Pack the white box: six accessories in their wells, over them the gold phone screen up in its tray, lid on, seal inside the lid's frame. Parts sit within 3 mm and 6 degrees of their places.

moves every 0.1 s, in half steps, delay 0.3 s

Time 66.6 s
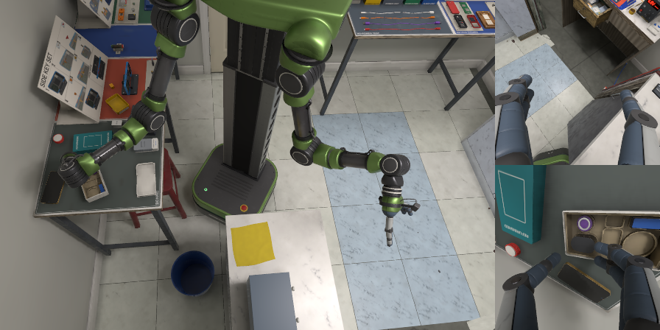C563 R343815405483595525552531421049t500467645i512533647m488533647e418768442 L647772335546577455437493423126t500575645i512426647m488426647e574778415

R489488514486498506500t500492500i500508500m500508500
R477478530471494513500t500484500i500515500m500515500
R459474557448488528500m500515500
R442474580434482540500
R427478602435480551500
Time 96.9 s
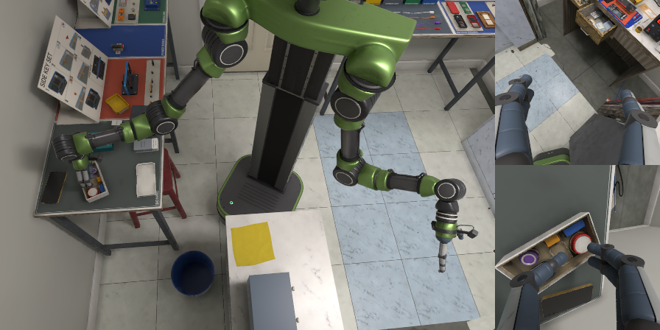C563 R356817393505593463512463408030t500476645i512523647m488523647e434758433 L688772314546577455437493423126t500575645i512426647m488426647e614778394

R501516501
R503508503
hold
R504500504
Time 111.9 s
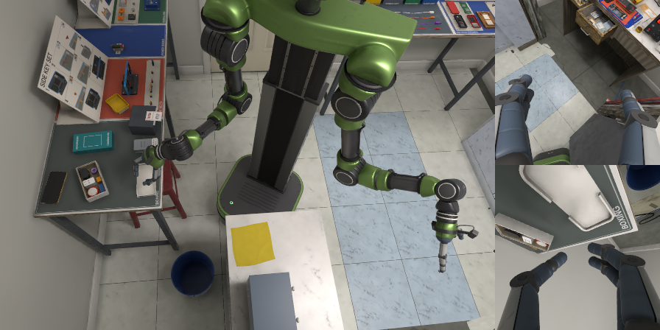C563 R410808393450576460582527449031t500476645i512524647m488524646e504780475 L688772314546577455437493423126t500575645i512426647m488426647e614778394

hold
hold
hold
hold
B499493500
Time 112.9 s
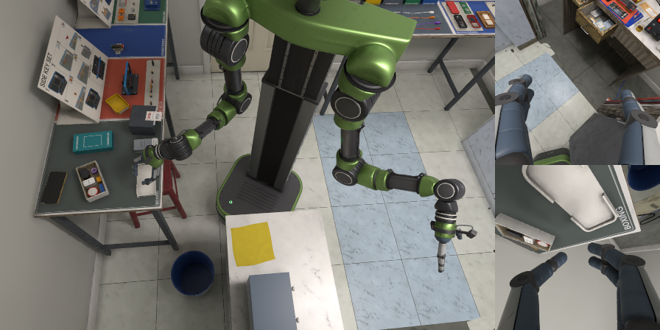C563 R407808395449576460582527449031t500476645i512524647m488524646e499780479 L686773316546577456437493423126t500575645i512426647m488426647e609778398

B488436502
B489437501
B490442501
B491450501
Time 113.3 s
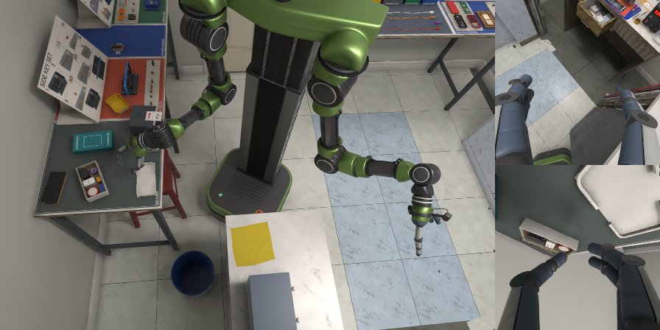C563 R389809408450576459582527449031t500476645i512524647m488524646e484780489 L668771330546576455437493423126t500575645i512426647m488426647e594778409

B493460501
B495472501
B498486501
hold
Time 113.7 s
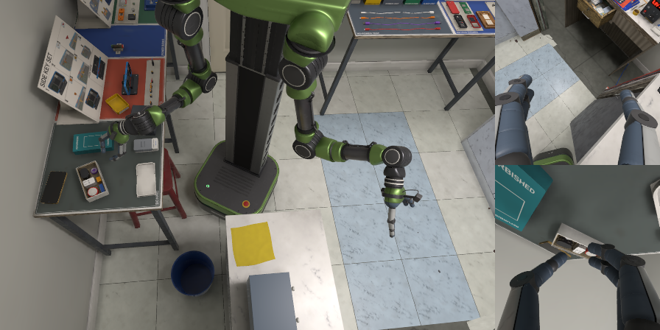C563 R370809422450576459582526450031t500476645i512524647m488524646e464780503 L649771345547576455437493422126t500575645i512426647m488426647e575778423

hold
hold
hold
hold
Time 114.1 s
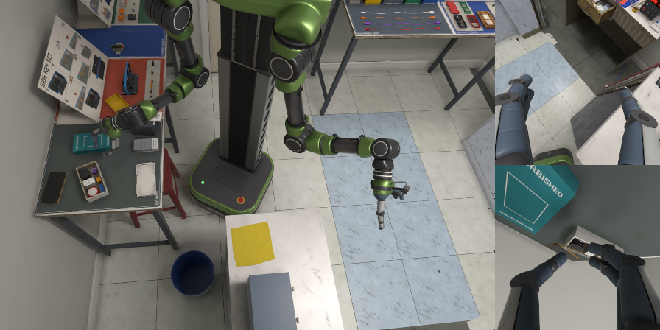C563 R364809426450576459582527450031t500476645i512524647m488524646e458780508 L643772349547576456438493422126t500575645i512426647m488426647e569778428

R520492497511492494500t500497500i500503500m500503500
R548484485524480487500t500488500i500511500m500511500
R590478470538464475500t500480500i500519500m500519500
R618480461547450465500t500475500i500525500m500525500
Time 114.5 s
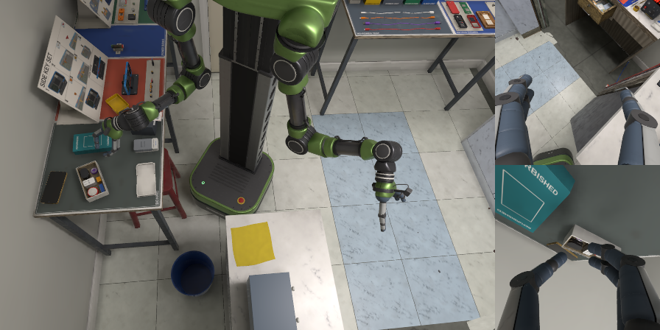C563 R364809425450576459582527450031t500476645i512524647m488524646e458780508 L644772349547577456438493422126t500575645i512426647m488426647e569778428

R639486453546440469500t500473500i500528500m500528500
R646492452543436475500t500474500i500526500m500528500
R642502453548438474500t500481500i500519500
R626508458556442468500i500511499
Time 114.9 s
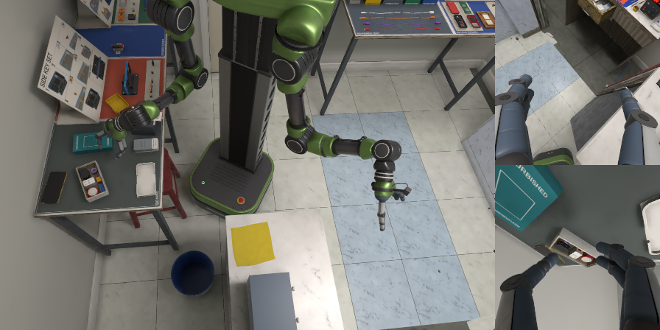C563 R374806422463586466590525466064t500458646i512539647m488540647e455780507 L644772349547577456438493422126t500575645i512426647m488426647e569778428

R597516466553454465500
R567524476546468469500
R538526487529482478500
R518522495
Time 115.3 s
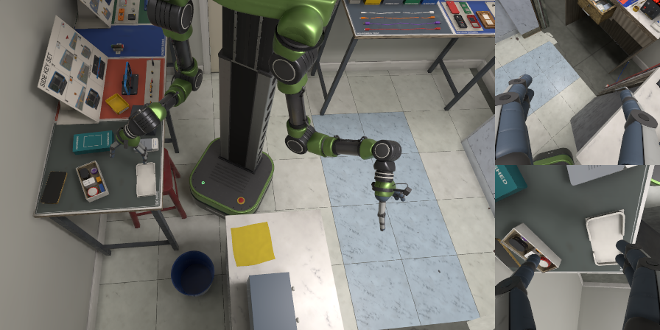C563 R398807414488598484599513505118t500432646i512566647m488567647e448782499 L644772349547577456438493422126t500575645i512426647m488426647e569778428

R506514500
R501508504
hold
hold
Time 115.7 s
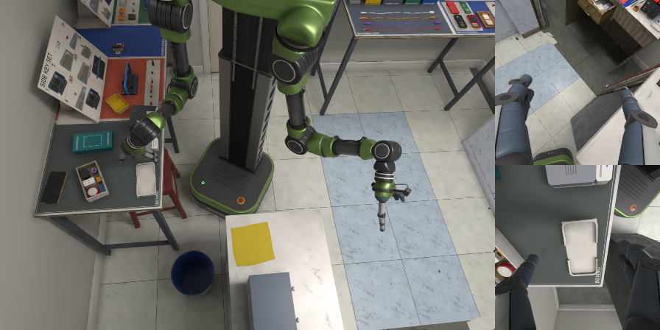C563 R405810412500600500599500516119t500431646i512567646m488567647e446782493 L644772348547577456438493422126t500575645i512426647m488426647e569778428

hold
R499500501
hold
hold
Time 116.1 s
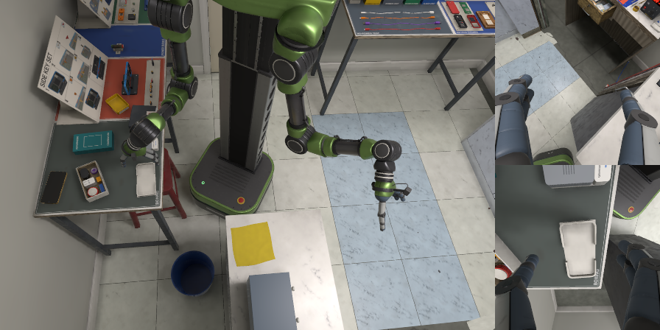C563 R405811412500600500599500517119t500431646i512567646m488567647e446782493 L644772349547577456438493422126t500575645i512426647m488426647e569778428

R501522501t500504500i500495500m500495500
R503546503
R506570503500502500500i500495500
R506582503t500504500i500495500m500496500
R504578501i500495500m500495500
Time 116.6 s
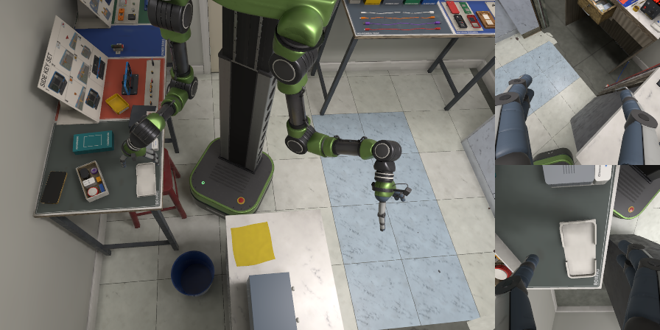C563 R405812412500600500599500517115t500433646i512565647m488565647e446782494 L644772349547577456438493422126t500575645i512426647m488426647e569778428

R503568503t500504500i500495500
R500550503t500503499i500495500m500495500
R500534503t500503499i500495500m500495500
Rt500504500i500495500m500495500
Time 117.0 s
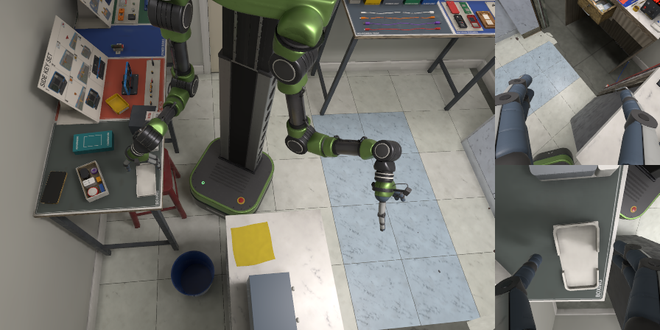C563 R406824411500600500599500516104t500438646i512559646m488559647e447782496 L644772349547577456438493422126t500575645i512426647m488426647e569778428

Rt500505500i500495500m500495500
Rt500505500i500494500m500495500
Rt500505500i500494500m500495500
Rt500505500i500494500m500495500
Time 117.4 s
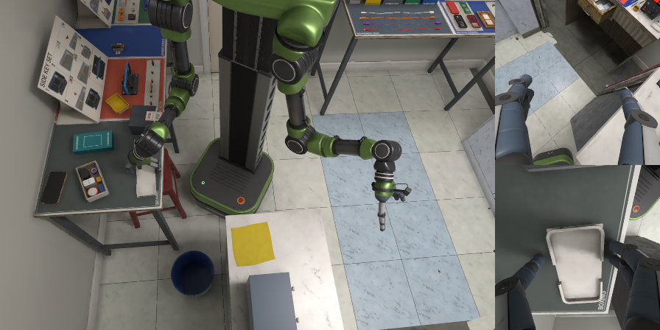C563 R406829411500600500599500516095t500442645i512553646m488554647e447782497 L644772349547577456438493422126t500575645i512426647m488426647e569778428

Rt500505500i500494500m500495500
Rt500505500i500495500m500495500
Rt500505500i500495500m500495500
Rt500501500i500499500m500495500
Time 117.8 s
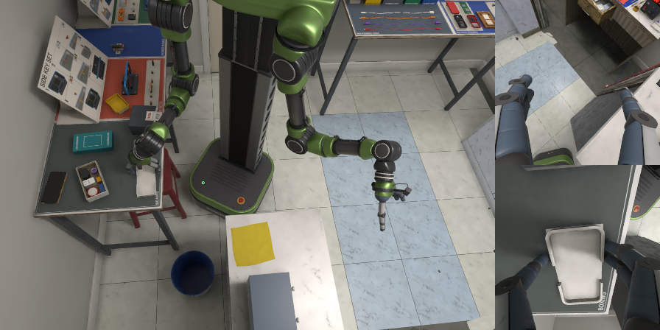C563 R406830411500600500599500516085t500447645i512548646m488550647e447782497 L644772349547577456438493422126t500575645i512426647m488426647e569778428

Rm500495500
Rt500501500m500499500
Rt500506500i500496500m500497500
Rt500511500i500493500m500495500
Rt500512500i500491500m500493500
R500496503m500492500
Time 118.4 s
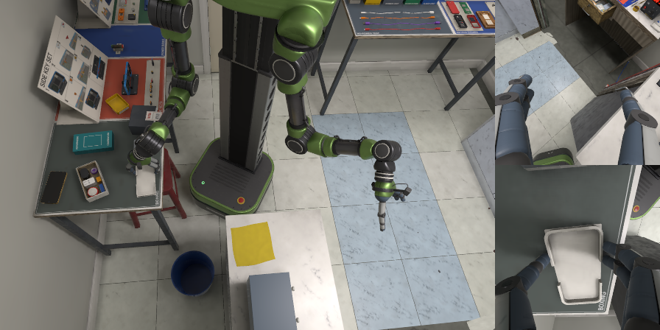C563 R406829412500600500599500516075t500452645i512544646m488545646e447782497 L644772349547577456438493422126t500575645i512426647m488426647e569778428

R497478503t500511500i500490500m500491500
R494452503500498500500
R473422502500492500500
R448406500500484500500
R414410497500476500500
R387426497500468500500
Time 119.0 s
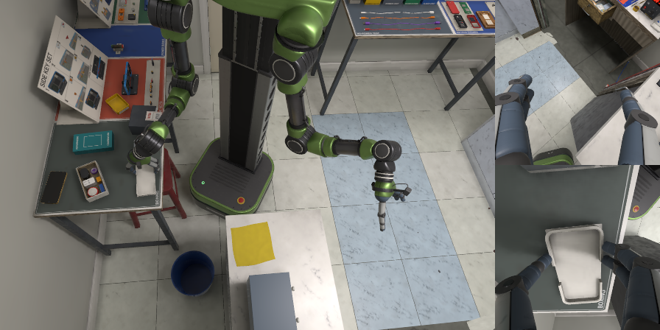C563 R406826412500600500599500516074t500453645i512544647m488544647e447782496 L644772349547577456438493422126t500575645i512426647m488426647e569778428

R368450496500462500500
R363470496499460501500
R380492498499464501500
R408508500499472501500
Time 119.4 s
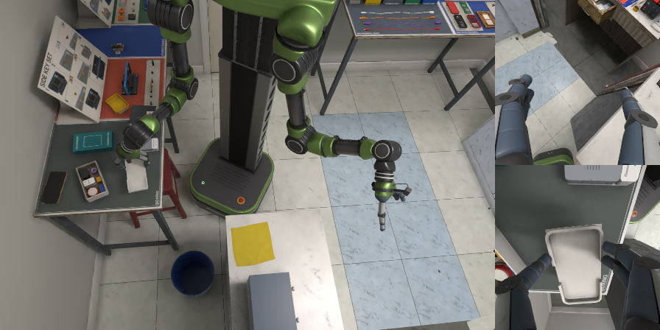C563 R394813411501600500596499528074t500453645i512544647m488544647e445782489 L644772349547577456438493422126t500575645i512426647m488426647e569778428

R443516501
R470516502
R489512503
R497508503
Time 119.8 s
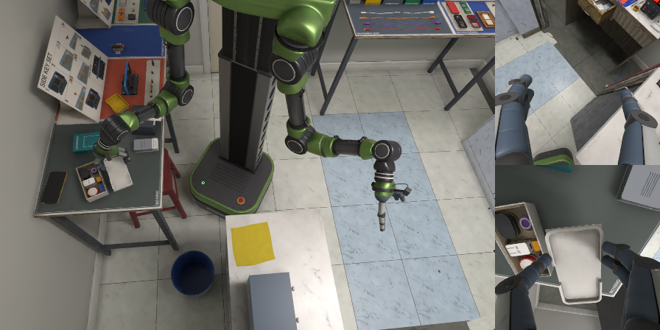C563 R376812410501600500589499545074t500453645i512544647m488544647e440782484 L644772349547577456438493422126t500575645i512426647m488426647e569778428

hold
hold
hold
hold
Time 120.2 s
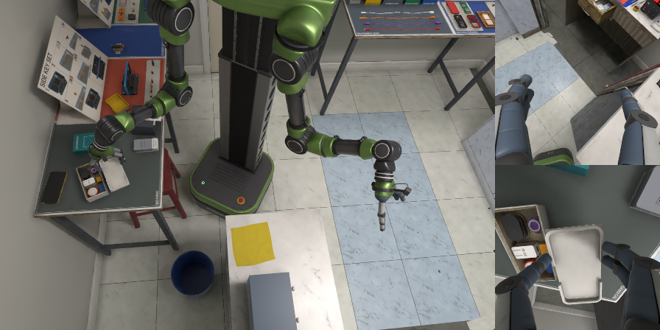C563 R374814410501600500588499547074t500453645i512544647m488544647e440782484 L644772349547577456438493422126t500575645i512426647m488426647e569778428

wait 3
R500498503
hold
hold
R474498498500500503500
R446498493500500506500
R416498486500500508500
R396500484500500511500
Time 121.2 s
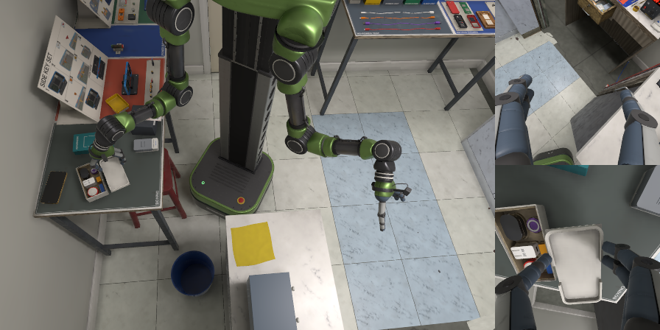C563 R374814410500600500588500547074t500453645i512544647m488544647e440782484 L644772349547577456438493422126t500575645i512426647m488426647e569778428

R389500482500500511500
R391504484500500511500
R413512486
R439522491499502507500
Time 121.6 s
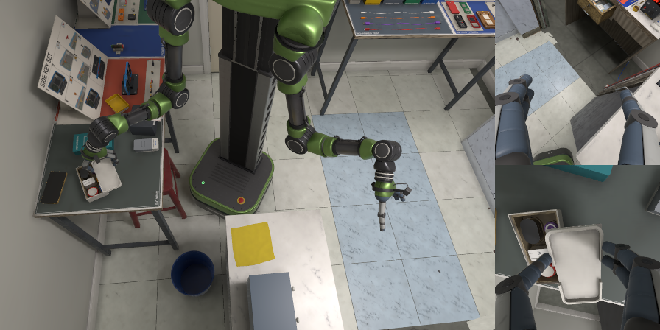C563 R364814408497600500588502547074t500453645i512544647m488544647e436781480 L644772349547577456438493422126t500575645i512426647m488426647e569778428

R467526496
R483524500
R493520502
R499516501
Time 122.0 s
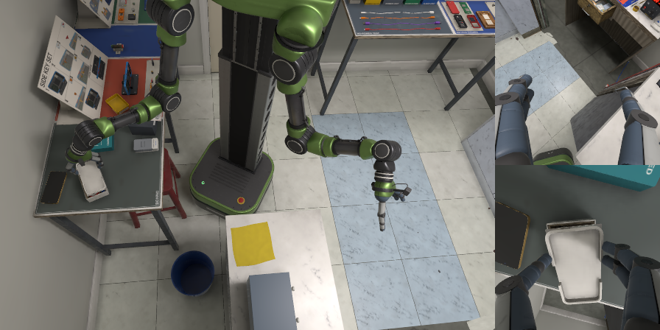C563 R349816406493600501588506547074t500453645i512544647m488544647e428779474 L644772349547577456438493422126t500575645i512426647m488426647e569778428

R500510500
R503506497
R504502496
R504500496
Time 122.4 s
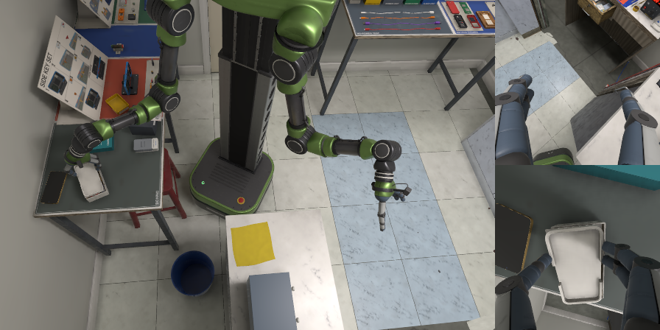C563 R348819406491600500588507546074t500453645i512544647m488544647e428779474 L644772349547577456438493422126t500575645i512426647m488426647e569778428

R503502497499500499500
R501504499496500499500
R500506500494500497500
R500506503493500496500
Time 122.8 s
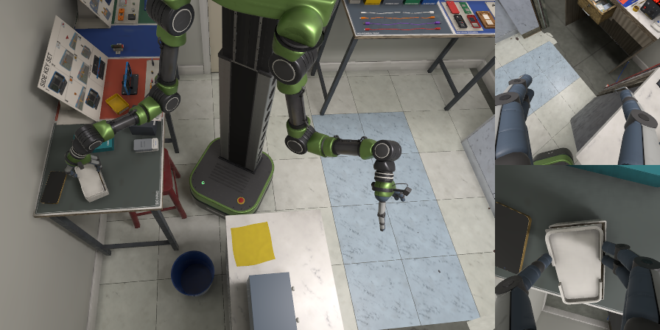C563 R348820405491600500588507546074t500453645i512544647m488544647e428779474 L644772349547577456438493422126t500575645i512426647m488426647e569778428

R504504507
R509504508
R509504508501500496500
R506504506503500494500
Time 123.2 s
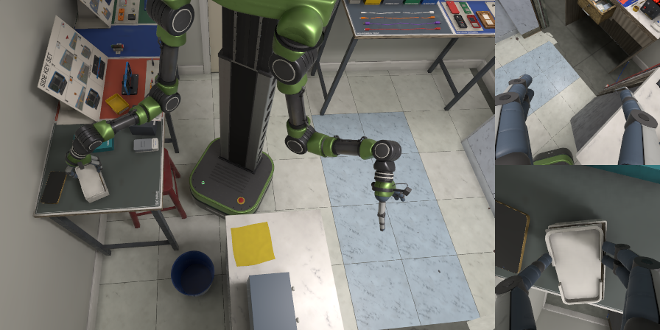C563 R348820405493600498588507546074t500453645i512544647m488544647e429779474 L644772349547577456438493422126t500575645i512426647m488426647e569778428

R500502503504498490500
R499502501505498489500
R499502501
R499502501
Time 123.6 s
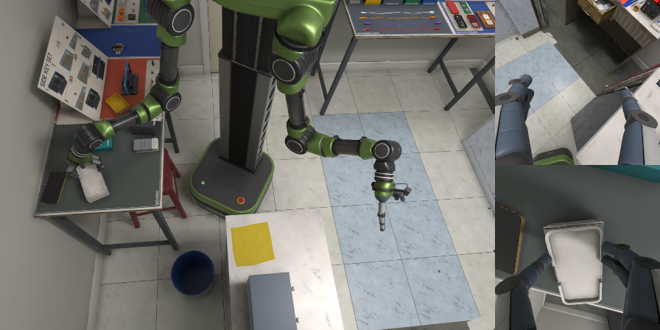C563 R350821405495600498589506546074t500453645i512543647m488544647e429779475 L644772349547577456438493422126t500575645i512426647m488426647e569778428

hold
hold
hold
Rt500505500i500495500m500496500
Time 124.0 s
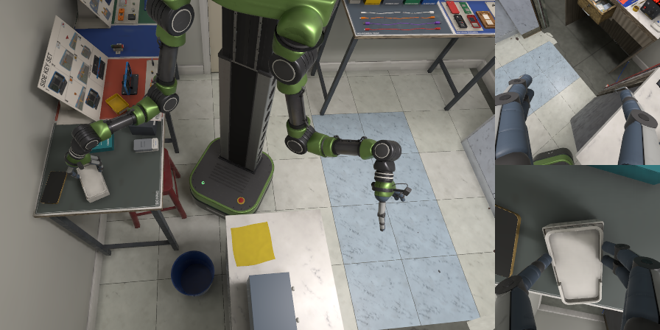C563 R350822405500600500588500547074t500453646i512543647m488544647e427779473 L644772349547577456438493422126t500575645i512426647m488426647e569778428

R500498503t500501500i500500501m500500501
R500490503t500498500i500502500m500502500
R500480503t500497500i500503500m500503500
R500460503t500496500i500503499m500504499
R500442500t500494500i500507500m500507500
R500434500t500496500m500506500
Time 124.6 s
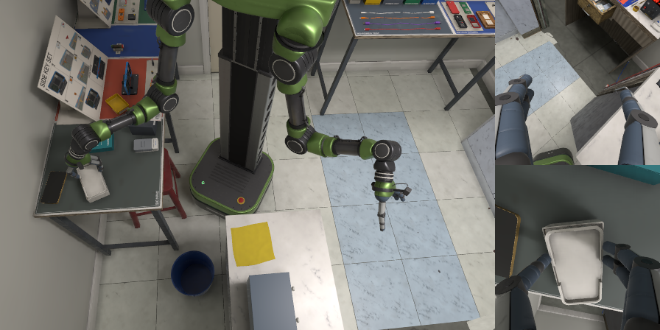C563 R350822405500600500588500547077t500451645i512545647m488545647e427779473 L644772349547577456438493422126t500575645i512426647m488426647e569778428

R500438500t500498500i500505500
R500456503
R500474503
hold
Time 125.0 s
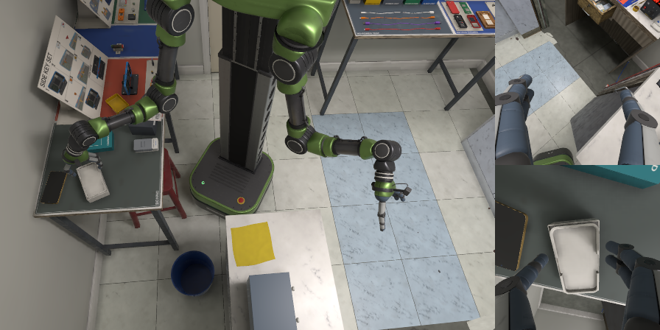C563 R350813405499600500588500547089t500445646i512551647m488552647e426778472 L644772349547577456438493422126t500575645i512426647m488426647e569778428

hold
hold
hold
R476486496488510513500t500504500i500496500m500497500
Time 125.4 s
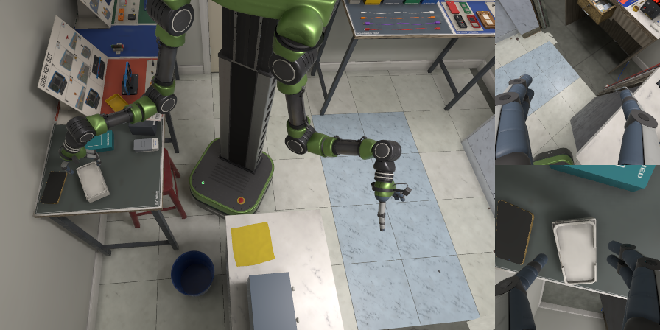C563 R350809405500600500588500547090t500445646i512553647m488552647e425778471 L644772349547577456438493422126t500575645i512426647m488426647e569778428

R447474491476522525500t500512500i500489500m500489500
R406470482465540533500t500512500i500489500
R372474474464552532500t500512500i500488500m500489500
R351484468480560512500t500502500i500498500m500499500
R344494461501560487500t500501500i500499500m500499500
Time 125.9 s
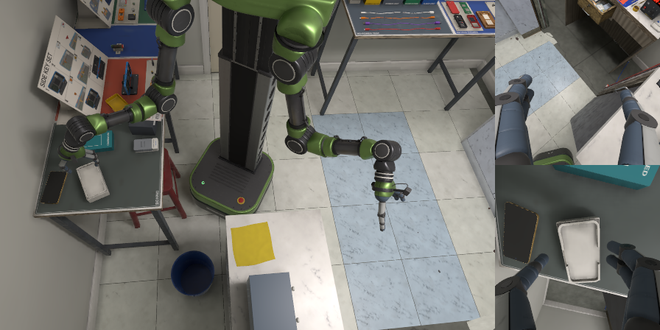C563 R345807404493600494591509541078t500452646i512547647m488547647e425778472 L644772349547577456438493422126t500575645i512426647m488426647e569778428

R359506465516554469500t500501500i500499500m500499500
R389520471523542464500t500506499i500495499m500495499
R430522486519528471500t500504500i500496500m500495500
R465520496t500504500m500497500
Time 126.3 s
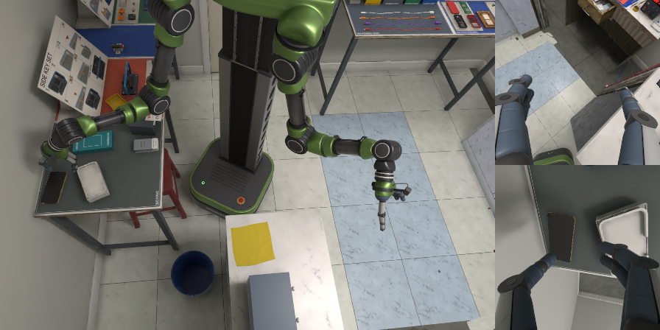C563 R324805399485598489598516512066t500458646i512541647m488542647e410770460 L644772349547577456438493422126t500575645i512426647m488426647e569778428

R487512502t500500501
R497506503503502497500
R501504501t500499500
hold
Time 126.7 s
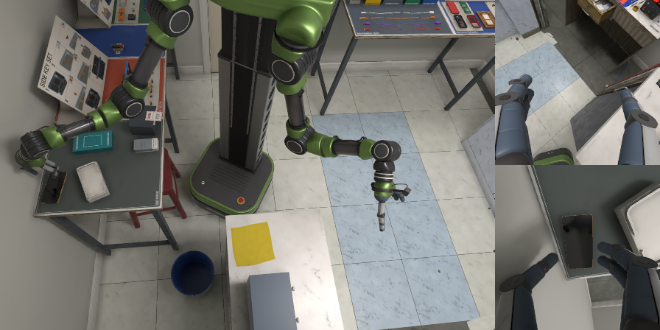C563 R313809396499600499600501498058t500462645i512537647m488537647e398759452 L643772348547577456438493422126t500575645i512426647m488426647e569778428

hold
hold
R500498503
hold
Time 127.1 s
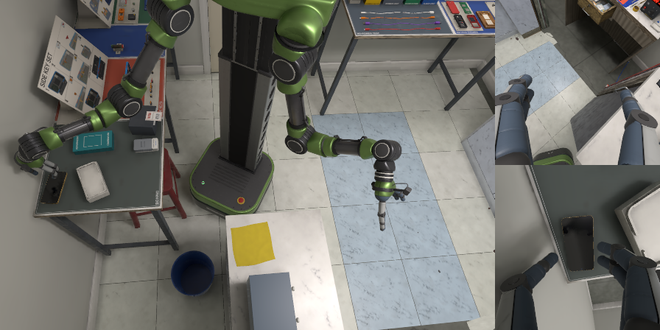C563 R313810397500600500600500497058t500462646i512537647m488537647e397758451 L644772349547577456438493422126t500575645i512426647m488426647e569778428

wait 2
R501520490
R502542480
R504568470
R504580470
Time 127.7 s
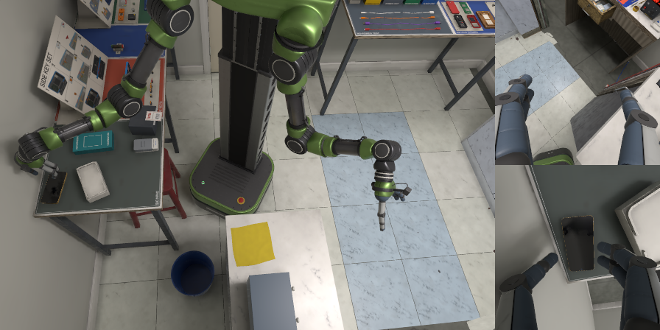C563 R313810397500600500600500497058t500462646i512537647m488537647e397758451 L644772349547577456438493422126t500575645i512426647m488426647e569778428

R502580477
R504570487
R503550494
R503534500
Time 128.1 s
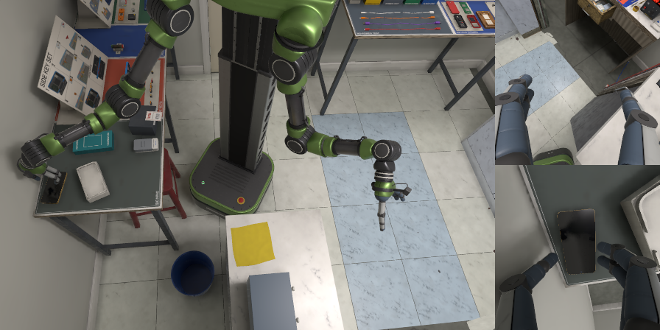C563 R313818393500600500600500497058t500462646i512537647m488537647e396756448 L644772349547577456438493422126t500575645i512426647m488426647e569778428

R501518501
hold
hold
hold
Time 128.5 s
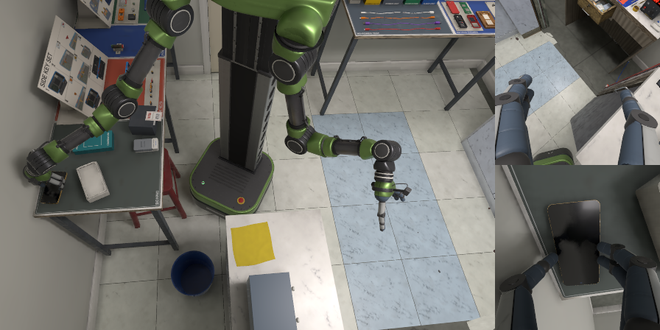C563 R313827391500600500600500497058t500462646i512537647m488537647e394753446 L643772349547577456438493422126t500575645i512426647m488426647e569778428

hold
Rt500505500i500495500m500495500
hold
Rt500505500
R500504503499500501500t500505500i500495500m500495500
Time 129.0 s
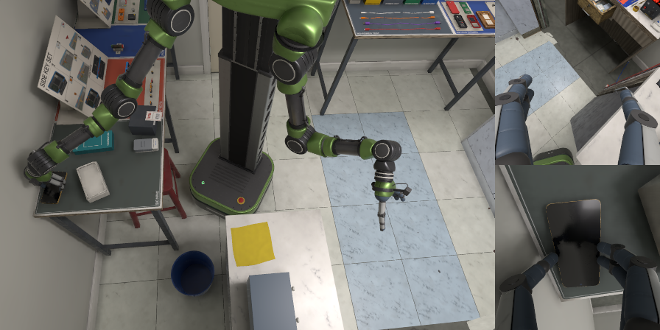C563 R313828391500600500600500497058t500462646i512537647m488537647e394752446 L644772349547577456438493422126t500575645i512426647m488426647e569778428

Rt500505500i500499500m500495500
Rt500505500m500499500
Rt500504499i500497499m500497499
Rt500512497i500490498m500490498
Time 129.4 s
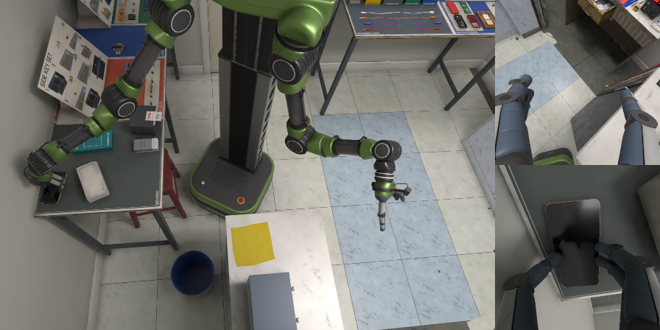C563 R313828391500600500600500497050t500467646i512534647m488534647e394753446 L644772349547577456438493422126t500575645i512426647m488426647e569778428

Rt500520494i500483497m500483497
Rt500523493i500481496m500481496
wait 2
R501478504
R504450504500498500500
R516408504500484500500
R533382504500466500500
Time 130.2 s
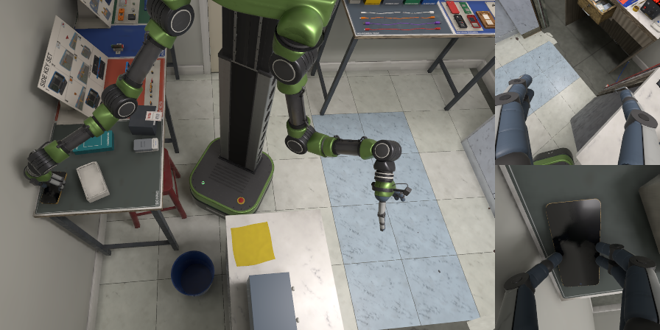C563 R313828391500600499600500497050t500468645i512535646m488535647e394753446 L644772349547577456438493422126t500575645i512426647m488426647e569778428

R558386509500442500500
R577410510500424500500
R575452508500424500500
R561486506500436500500
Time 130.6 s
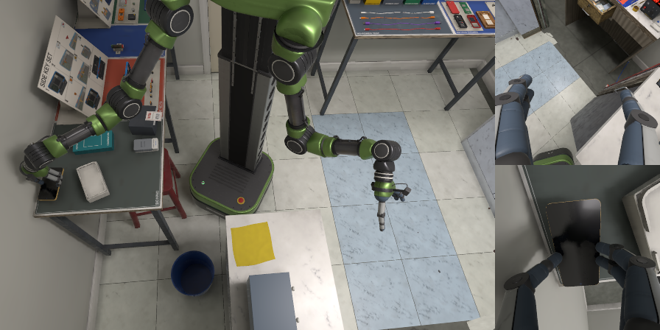C563 R315816391500600499600500506050t500468645i512535646m488535647e397757449 L643772349547577456438493422126t500575645i512426647m488426647e569778428

R538508503500458500500
R520514502
R509512503
hold
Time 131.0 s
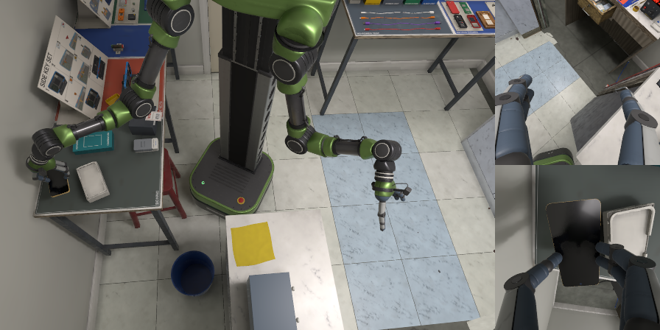C563 R326808392500600500591500542050t500468645i512535646m488535647e405765455 L644772349547577456438493422126t500575645i512426647m488426647e569778428

hold
R500500503
hold
hold
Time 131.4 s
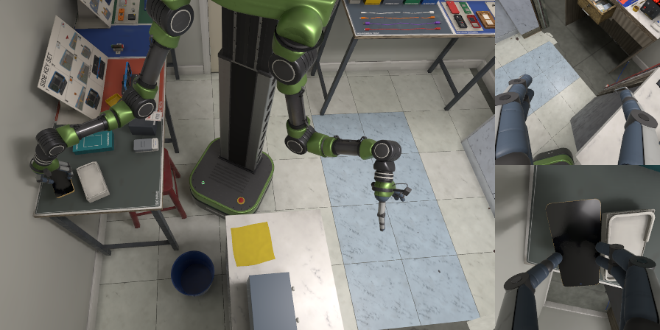C563 R328810392500600500588500547050t500468645i512535646m488535647e407767457 L644772349547577456438493422126t500575645i512426647m488426647e569778428

hold
R526498508503500497500
R553498515506500497500
R584498522508500494500
R600498526510500493500
R608500526511500491500
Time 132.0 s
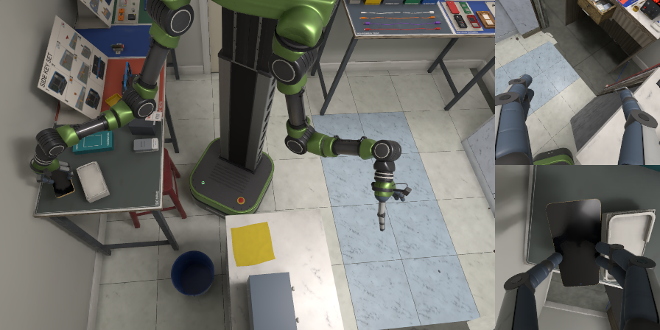C563 R329810392501600500588499547050t500468645i512535646m488535647e409768458 L643772349547577456438493422126t500575645i512426647m488426647e569778428

R605504526511500491500
R582516521510500493500
R557526516508500494500
R530528509
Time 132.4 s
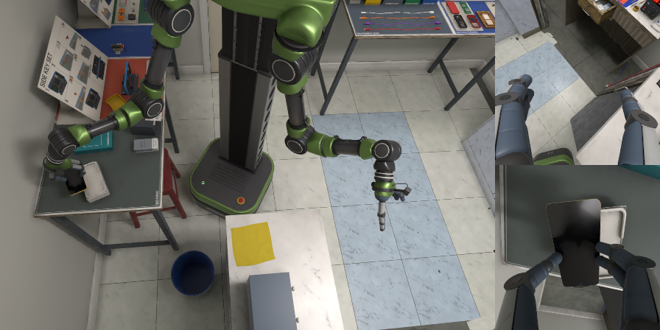C563 R344810395504600505588494547050t500468645i512535646m488535647e417773462 L644772349547577456438493422126t500575645i512426647m488426647e569778428

R514526505
R504520504
R503516503
R503510500
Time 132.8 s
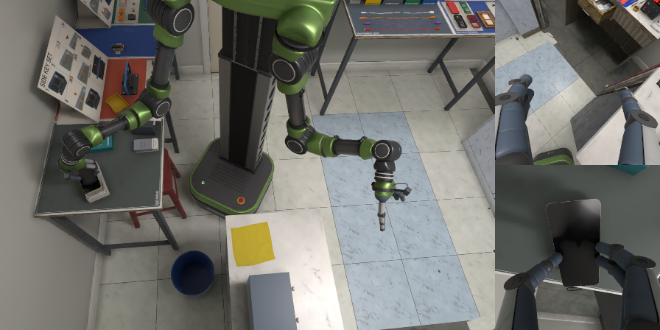C563 R353814398507599509588490547050t500468645i512535646m488535647e421775464 L644772349547577456438493422126t500575645i512426647m488426647e569778428

R503504497
R503500494
R503498494
R503500497497500500500
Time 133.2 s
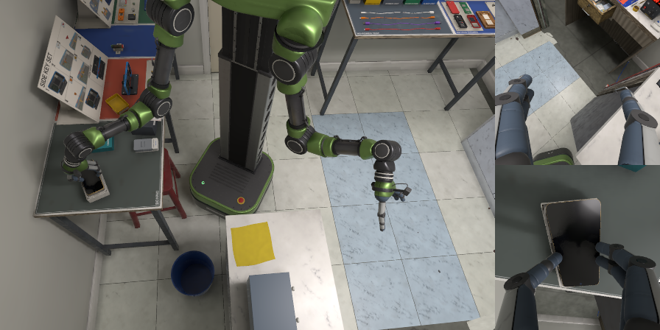C563 R353817398507599509588489547050t500468645i512535646m488535647e421775464 L644772349547577456438493422126t500575645i512426647m488426647e569778428

R500502500494500497500
R499502504493500496500
R497502506491500495500
R494502503
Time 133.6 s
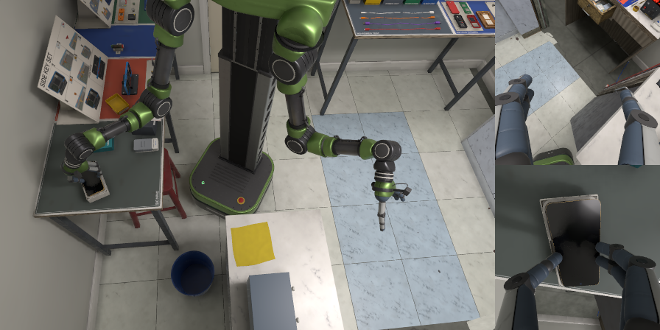C563 R354817397507599509588490547050t500468645i512535646m488535647e421775464 L644772349547577456438493422126t500575645i512426647m488426647e569778428

R490502499496500499500
R493502499496500504500
R497502500493500510500
R503502503492500514500
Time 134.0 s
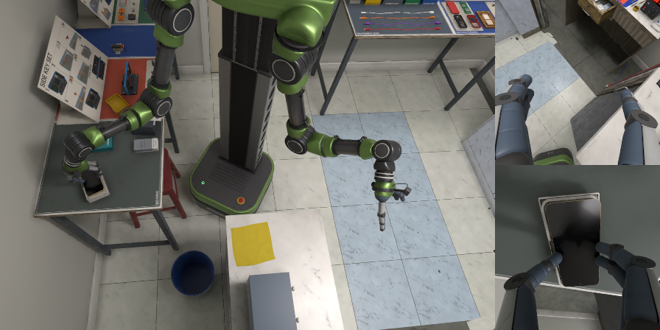C563 R353818397509599505587489547050t500468645i512535646m488535647e421775465 L644772349547577456438493422126t500575645i512426647m488426647e569778428

R504504504490500516500
R503506503493500513500
R500508503
R500506503
